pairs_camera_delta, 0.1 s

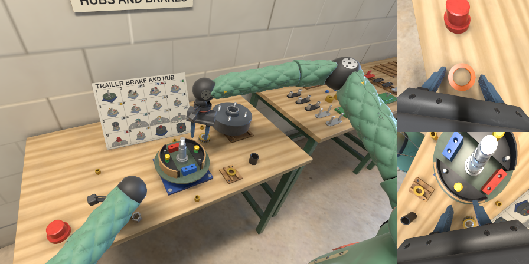R 4 15 929, -9 82 57, -97 -19 13, 46. L -315 301 754, -58 62 53, 0 -66 76, 78. Base. Camera 757, 6 -75 -66

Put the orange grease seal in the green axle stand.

R: position x=+10 y=-15 z=+50 rotation rx=-7.2 ry=-10.1 rz=-8.1 grip=+31 | L: position x=+0 y=+0 z=+1 rotation rx=+0.0 ry=+0.1 rz=-0.1 grip=-40 | base forward=+0 left=+0 turn_left=+0.0
